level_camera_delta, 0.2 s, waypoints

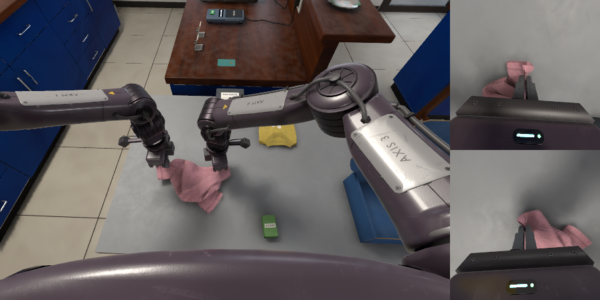R -21 681 361, 0 100 0, 15 0 -99, 3. L -203 642 353, 0 100 0, 0 0 100, 3. Base. Head 0 57. Camera 704, 0 84 54, 100 0 0

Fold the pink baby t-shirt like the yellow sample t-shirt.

R499477497500503501498 L499486497500500500498
